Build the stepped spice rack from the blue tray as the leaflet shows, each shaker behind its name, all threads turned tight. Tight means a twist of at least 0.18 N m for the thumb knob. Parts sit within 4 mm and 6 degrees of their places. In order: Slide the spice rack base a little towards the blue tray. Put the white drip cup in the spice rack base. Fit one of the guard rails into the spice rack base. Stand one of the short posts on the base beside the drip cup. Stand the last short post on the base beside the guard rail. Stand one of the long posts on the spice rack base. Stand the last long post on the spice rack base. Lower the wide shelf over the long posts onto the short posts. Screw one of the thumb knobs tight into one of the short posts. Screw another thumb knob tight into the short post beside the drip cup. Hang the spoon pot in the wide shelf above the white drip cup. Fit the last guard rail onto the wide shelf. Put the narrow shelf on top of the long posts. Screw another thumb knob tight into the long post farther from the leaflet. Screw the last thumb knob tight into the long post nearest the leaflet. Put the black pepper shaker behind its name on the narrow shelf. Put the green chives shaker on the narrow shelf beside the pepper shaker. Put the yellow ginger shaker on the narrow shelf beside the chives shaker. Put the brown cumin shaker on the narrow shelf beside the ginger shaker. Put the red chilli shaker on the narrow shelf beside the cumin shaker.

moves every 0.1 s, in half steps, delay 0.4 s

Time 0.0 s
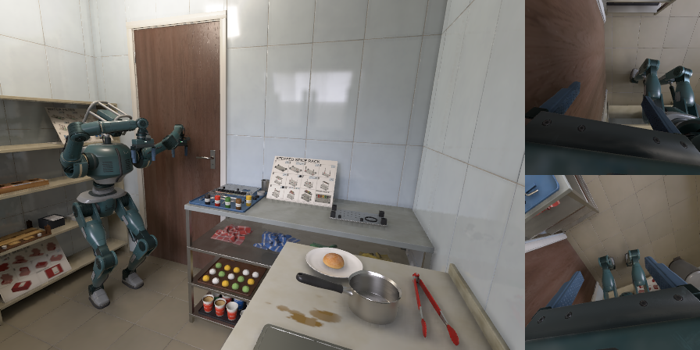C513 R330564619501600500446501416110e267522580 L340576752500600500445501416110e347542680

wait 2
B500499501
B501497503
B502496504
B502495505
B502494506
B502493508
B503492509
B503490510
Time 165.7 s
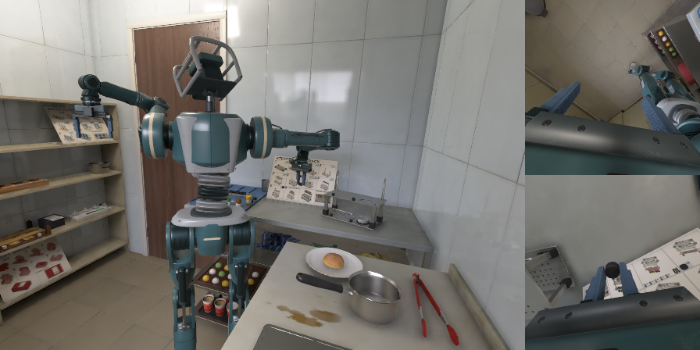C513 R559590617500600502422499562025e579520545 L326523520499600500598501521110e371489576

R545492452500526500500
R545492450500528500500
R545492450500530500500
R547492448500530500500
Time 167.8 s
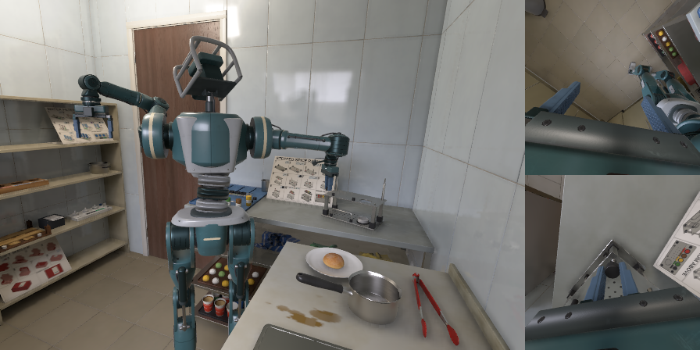C513 R591588582500600502478498598025e577522508 L326523520499600500598501521110e371489576

R500516502
R500516500
R500510500
R500506500
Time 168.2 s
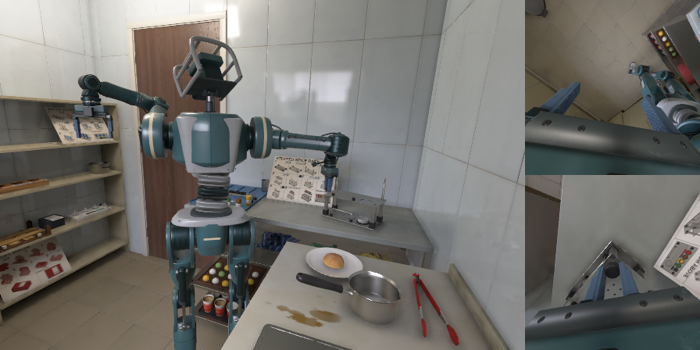C513 R591590583500600502478498597025e577522509 L326523520499600500598500521110e371489576

hold
hold
hold
R500504500500544500500e500508502
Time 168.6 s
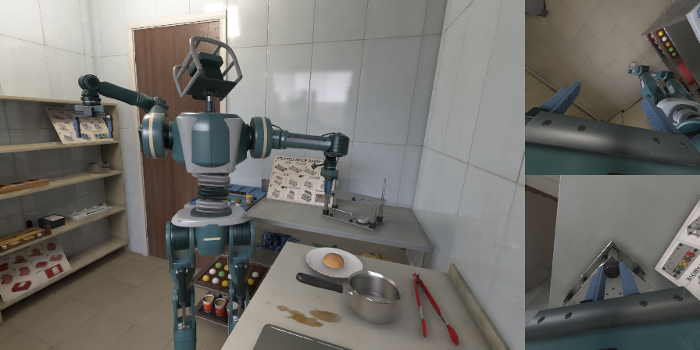C513 R591592583500600502477498597025e577522510 L326523520500600500598500521110e371489576

R500504500500588500500
R500504500500608500500
R500504500502608500500e499506496
R500504500502608500500
R500504500500610500500e499508496
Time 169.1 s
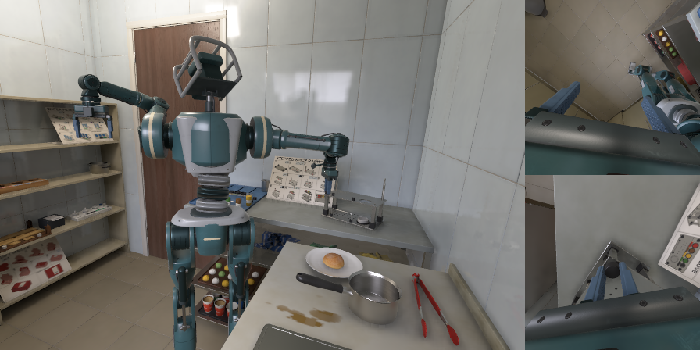C513 R591592583500600501508499600025e577523510 L326523520500600500598500521110e371489576

R500504500500610500500
R500504500500608498500e499506496
R500504500500608498500
R502504500502610498500e498510498
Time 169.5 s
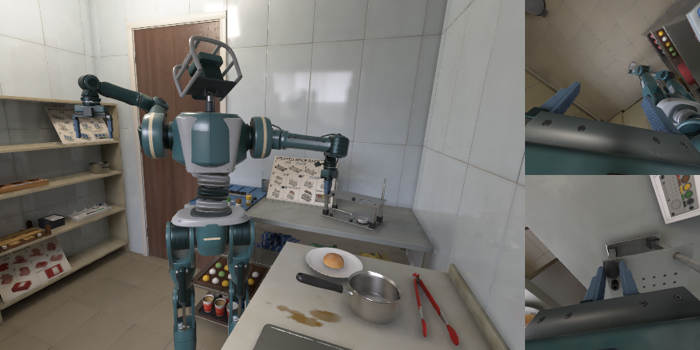C513 R591592583500600501577499563025e577523509 L326523520500600500598500521110e371489576

R502504500502610498500
R502504500500608500500e499506496
R502504500500608500500
R500504500500610500500e498510498
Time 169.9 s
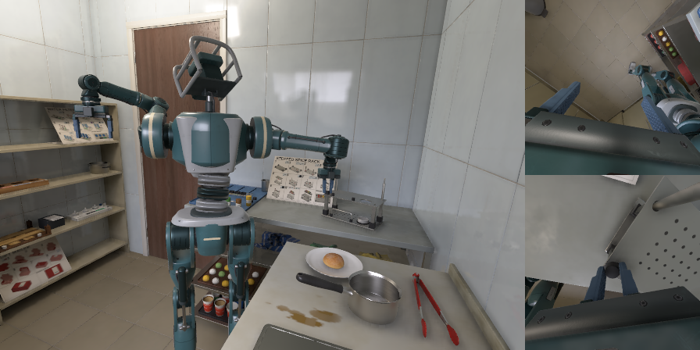C513 R591592583500600502599500489025e577525509 L326523520500600500598500521110e371489576

R500504498500610498500
R500504498500608498500e498510498
R500504498500608500500
R500504500500610500500e498510498
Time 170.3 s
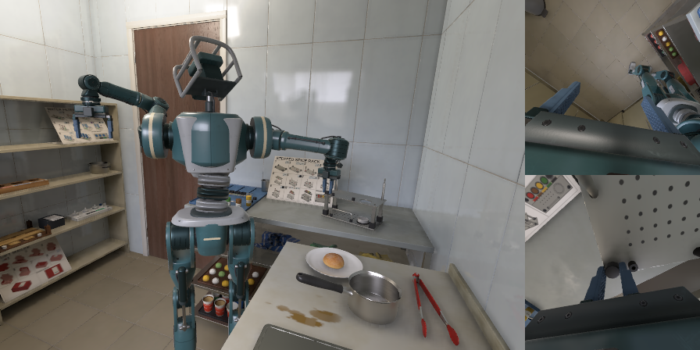C513 R591592583500600502561501421025e577526509 L326523520500600500598500521110e371489576

R500504500500610500500
R500504498500608500500e498508498
R500504498500608500500
R500504500500608500500e498512500
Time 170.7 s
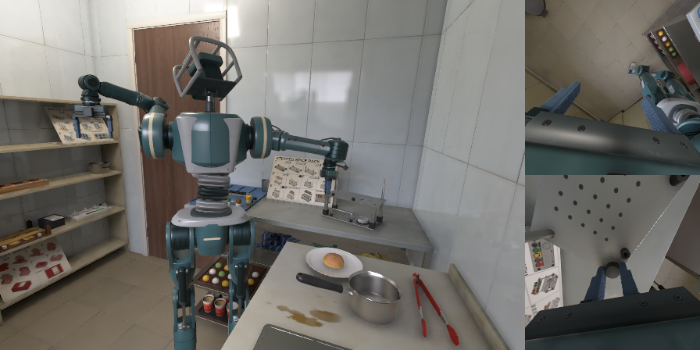C513 R591592583501600502486502401025e576528509 L326523520500600500598500521110e371489576

R500504500500610500500
R500504500500602500500
R500504500500564500500e498508498
R500504500500524500500
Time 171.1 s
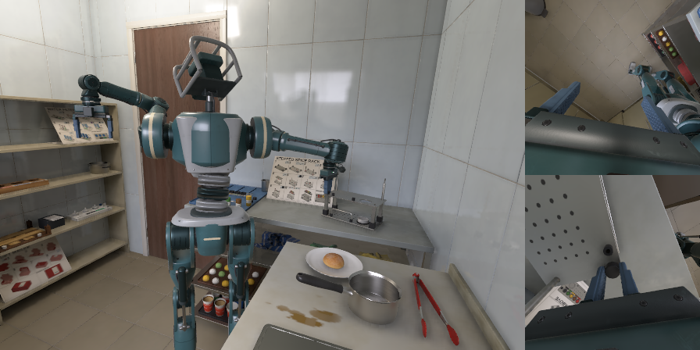C513 R591592583501600502414501449025e576530509 L326523520500600500598500521110e371489576

hold
hold
R500504500500456500510
R500504500500410500506e501492496
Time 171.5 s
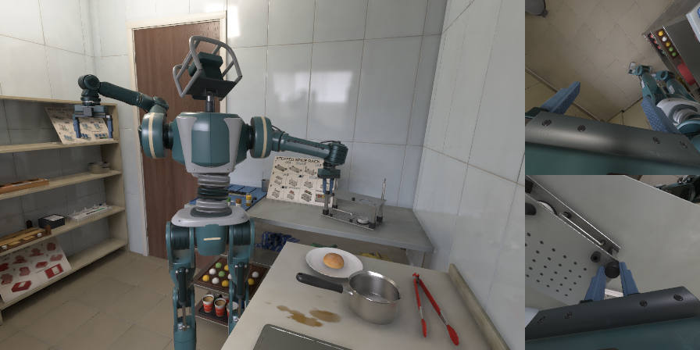C513 R591592583501600501401501485025e576531509 L326523520500600500598500521110e371489576

R500502500500390500500
R500498500498390500500e502492502
R500498500498390500500
R500500500500390502500e500494498
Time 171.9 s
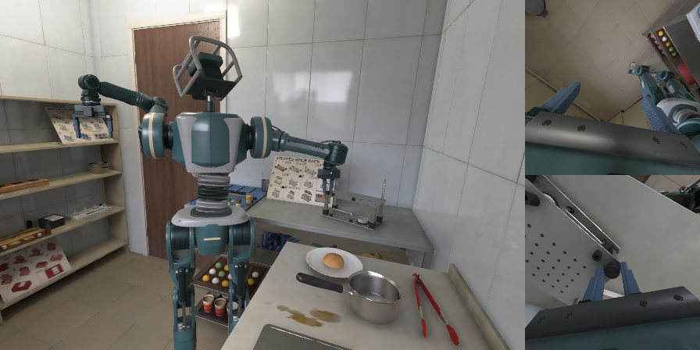C513 R591593583501600502411502454031e576530509 L326523520499600500598501521110e371489576

R500500500500390502500
R500500500498390500500e502492502
R500500500498390500500
R500500500500390500500e500494498
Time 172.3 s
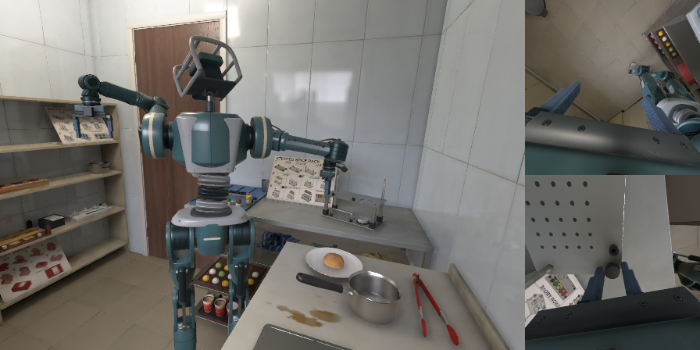C513 R591593583500600502483502402031e576528509 L326523520499600500598501521110e371489576

R500500500500390500500
R500500500500390500500e500494498
R500500500498390500500
R500500498498390500500e500498500
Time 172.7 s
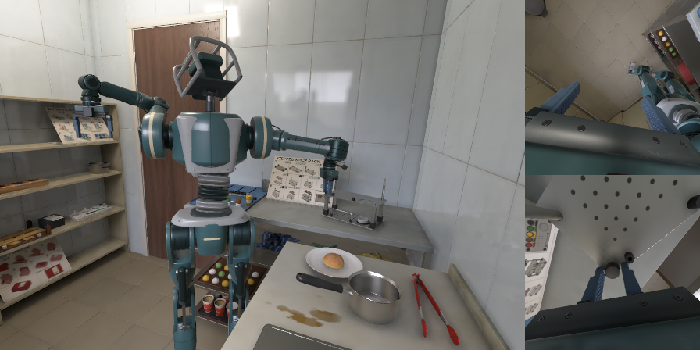C513 R591593583501600501552501414031e577526509 L326523520499600500598500521110e371489576

R500500500500390500500
R500500500500390500500e500498500
R500500500498390500500
R500500500498390500500e501496504
